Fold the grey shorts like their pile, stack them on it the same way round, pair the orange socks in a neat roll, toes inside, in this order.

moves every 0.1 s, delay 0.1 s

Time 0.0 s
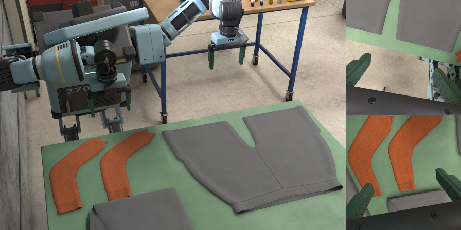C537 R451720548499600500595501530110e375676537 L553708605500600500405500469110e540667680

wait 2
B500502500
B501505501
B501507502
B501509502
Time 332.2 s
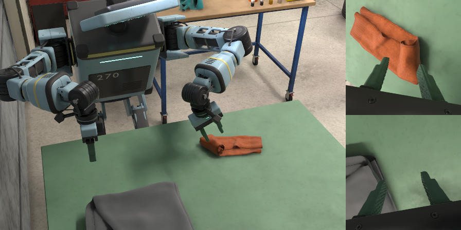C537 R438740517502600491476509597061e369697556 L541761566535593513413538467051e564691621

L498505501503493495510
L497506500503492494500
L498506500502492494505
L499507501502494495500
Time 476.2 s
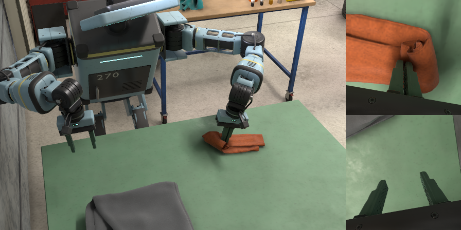C537 R431737522511599501402511485058e360701558 L553776577480598498403479490002e584710651

L500500500500500497500
hold
hold
L500496500501498499504
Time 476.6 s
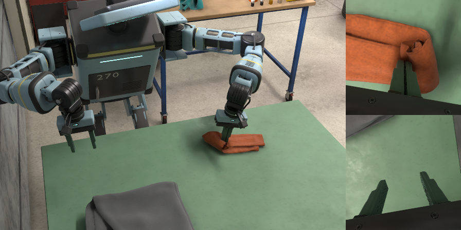C537 R431737522511599501402511485058e360701558 L552776577483598498402482490002e584710651

L499492499500497498500
L498491498500496498500
L498491498500496498500
L497491497500496497500
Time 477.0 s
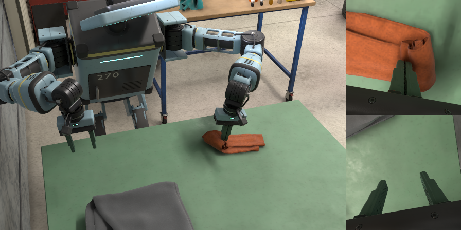C537 R431737522511599501402511485058e360701558 L552773576485599497402485485002e584709650

L497491497501495497500e498490495
L497492497501495497500e497490493
L496492497501495496500e497495492
L496493497501494496500e497496492
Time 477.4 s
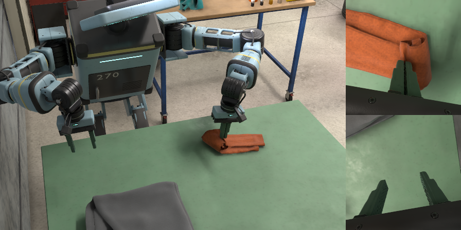C537 R431737522511599501402511485058e360701558 L551769575490599497403490478002e583706648

L496494496502494496500
L495493495502494495500
L494494496502493494500
L492494495502493494500
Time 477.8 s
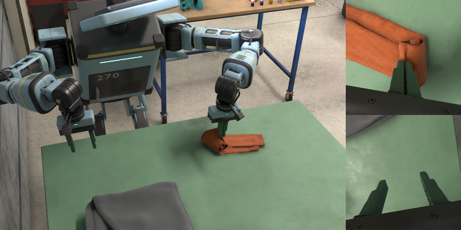C537 R431737522511599501402511485058e360701558 L548766573497600500405497469002e581704644

L492494494502493494500
L492494494503493493500
L491495494503492492500
L490496493503492492500
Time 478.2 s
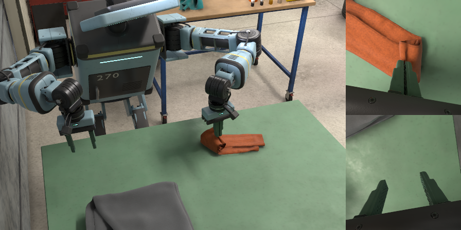C537 R431737522511599501402511485058e360701558 L545764570507600504409508458002e578701637

L491496494503492493500
L494497496502495496500
hold
hold
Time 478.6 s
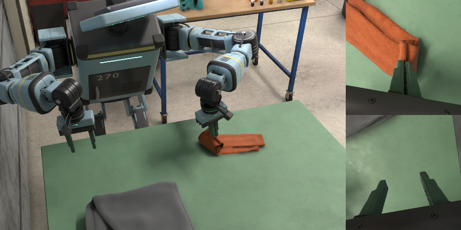C537 R431737522511599501402511485058e360701558 L542763568515598509415517451002e573699630

hold
hold
L496500496502497496500
L492501493505493493500
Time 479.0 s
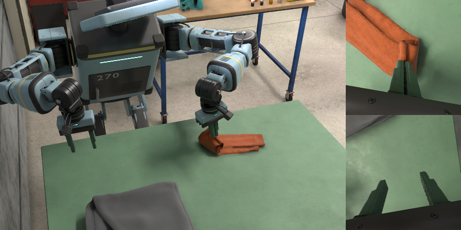C537 R431737522511599501402511485058e360701558 L542763568515598509415518450002e573699630

L489501491506492491500
L490502491505493492500
L491502492505493492500
L491503493505493493500
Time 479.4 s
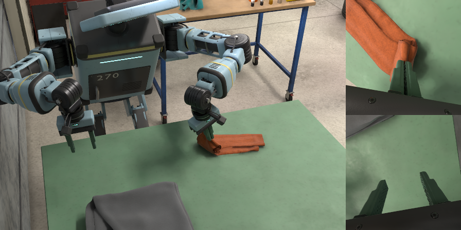C537 R431737522511599501402511485058e360701558 L537763564526595519424532443002e565698619

L491503493505494493500
L492503493505494494500e478500481
L492504492505494494500e476497482
L492504492505495494500e475499482
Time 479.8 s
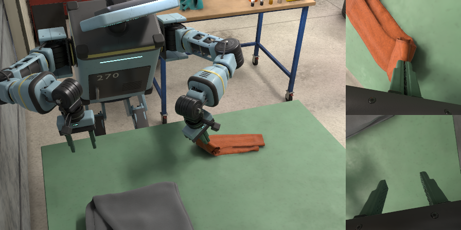C537 R431737522511599501402511485058e360701558 L534765561533590530434544440002e556698611

L492505493505495495500e477503484
L493506493504495495500e478504486
L493506493504495495500e478506487
L493507493504496496500e478510486
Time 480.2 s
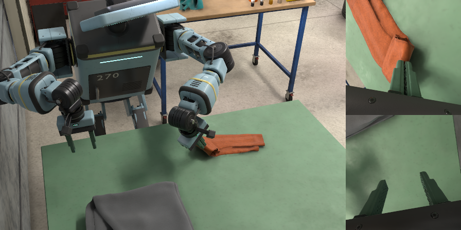C537 R431738522511599501402511484058e360701558 L530767558537584539443554438002e545699603

L493508493504496496500e478510488
L494509494504496496500e478513488
L494509494504496496500
L494508494504497497500
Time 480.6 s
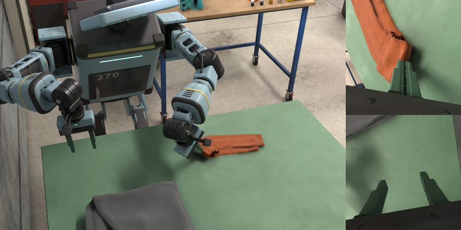C537 R431737522511599501402511485058e360700558 L527771555539578548451562439002e533705597

L496506497503498498500
L499502499
hold
hold
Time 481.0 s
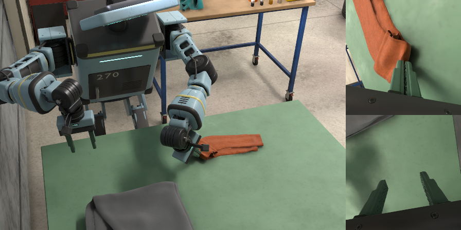C537 R431738522511599501402511485058e360701558 L526773554540576551453565440002e529708596

hold
L501501500499500501510
L501502501498500501507
L501501501498500501500
L500501500499500502506
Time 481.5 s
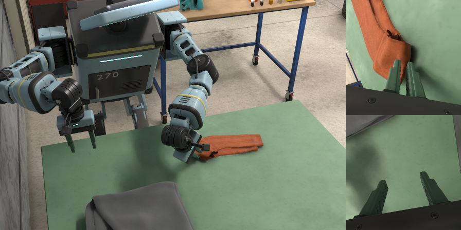C537 R431737522511599501402511485058e360701558 L526773554539578550453563439008e531708596

L499501499498500502500
L499500499498500502505
L498499498498500502500
L497499497498500502505
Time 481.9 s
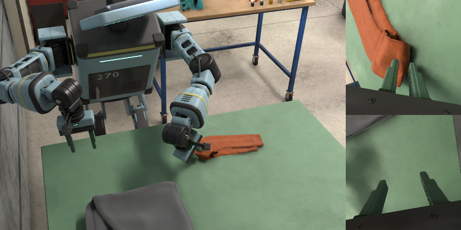C537 R431737522511599501402511485058e360701558 L526773554537580547451560437019e533707597

L498499497497500502500
L499498498497500502500
L499496499497500502500
L499493500496501503503
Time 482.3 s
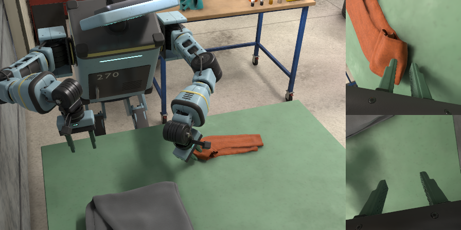C537 R431737522511599501402511485058e360701558 L525773553535583544449556435024e534706597

L500490500495502504500
L500487500494502505500
L500486501494502506500
Re500500499 L500486501493503506504e517485511
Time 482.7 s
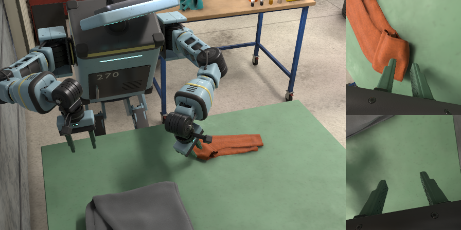C537 R431737522511599501402511485058e360701558 L525768553531588537445548432027e540702600

L501488501493503506500
L501489501493503506500
L501492502493503507500
L502494503493503508500
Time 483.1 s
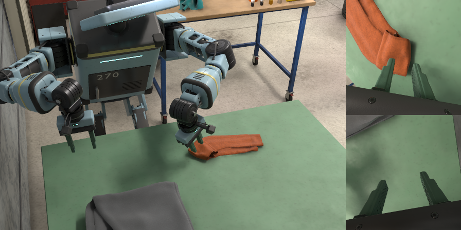C537 R431737522511599501402511485058e360701558 L525763553524594526438535430031e548696606

L504495505493504508500
L506495507492504509504
L508496509492504510500
L509496510492504510500
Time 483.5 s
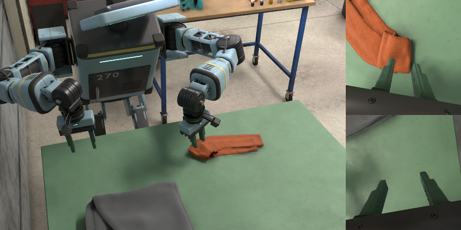C537 R431737522511599501402511485058e360701558 L527760555513598514431519431035e558695614

L510496512492505510500
L511496514491505511503
L513497515491506512500e527505536
L514497516491506512500
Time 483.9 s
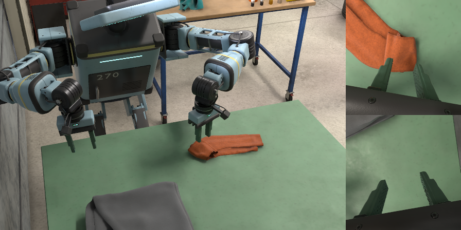C537 R431737522511599501402511485058e360701558 L531758560498600500424498435038e571697627

L515496518490506513500
L516497519490506513500
L516498520490506514500
L515498519490506513503
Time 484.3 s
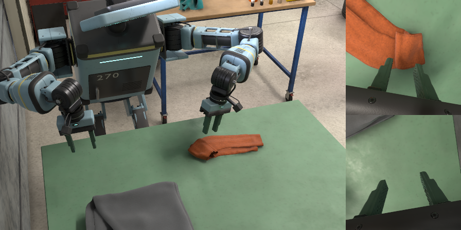C537 R431737522511599501402511485058e360701558 L538757568478597486421474444038e582702646

L510499512494504508500
hold
hold
hold
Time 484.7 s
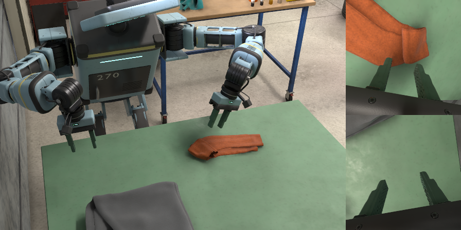C537 R431737522511599501402511485058e360701558 L542756573466591478422459452041e586706658

hold
hold
L497501495502497497504
L493503490504495494510
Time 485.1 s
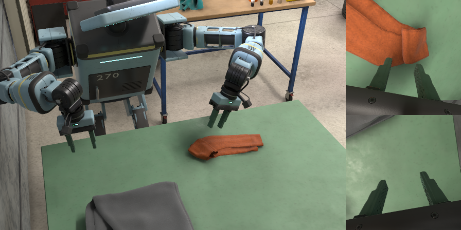C537 R431737522511599501402511485058e360701558 L542756573466591478423459451041e586706658

L491504489505494493500
L492505491505494493504
L493505492505494493500
L493505493505494493505
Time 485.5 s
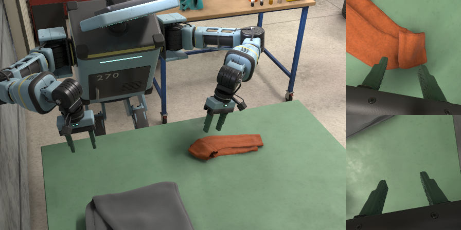C537 R431737522511599501402511485058e360701558 L539758569476596483424471443055e583704649

L493505494505495493500e490491479
L494505495505495493500
L495506497505495494500
L495507498506494494503
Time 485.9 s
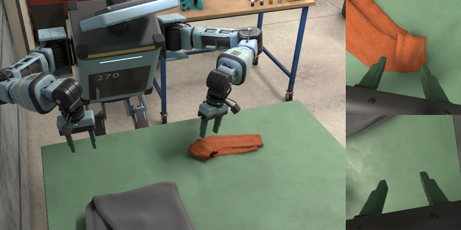C537 R431738522511599501402511485058e360701558 L536760566488599489426483434060e579700640

L494508498506494494500
L495508498506494494500
L496509499506495494500
L496509499505495494500
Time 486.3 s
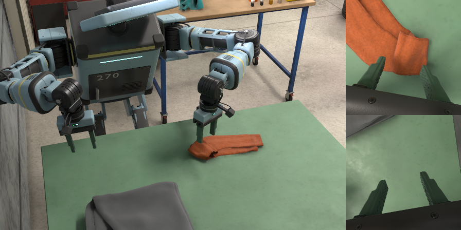C537 R431737522511599501402511485058e360701558 L533764565497600497432496427063e575699632

L497509500504496496500
L498509500503498498503
L499509500502499499500
L500509500
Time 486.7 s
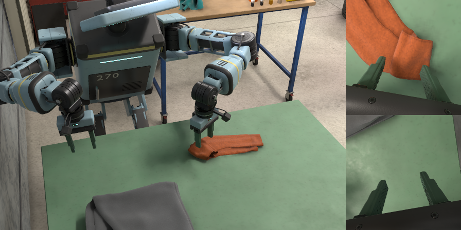C537 R431737522511599501402511485058e360701558 L532768565504600504436505424065e571700627

L500509500
L500509500
L500510500
L500509500
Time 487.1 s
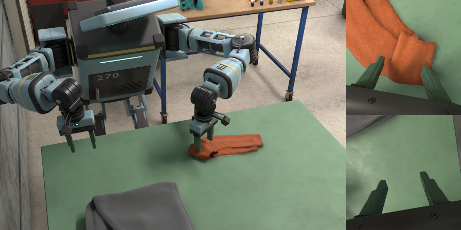C537 R431737522511599501402511485058e360701558 L532772565504600505436506423066e571702626

L500508500500500500497e498500497
L501507500
L501505500
L500503500501500499494
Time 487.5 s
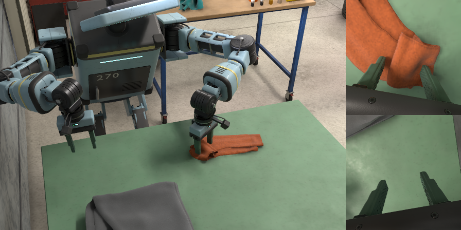C537 R431737522511599501402511485058e360701558 L532775565504600505436506423063e571702626

hold
L499501499500500500494
L499501498500500500500
L498500498501500500493
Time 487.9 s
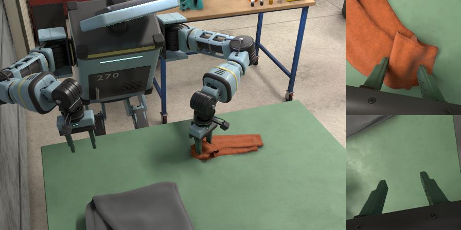C537 R431737522511599501402511485058e360701558 L532776565505600505436507423051e570703625

L497500497
L497500497500500499493
L497500497500500499500
L497500497501500499495
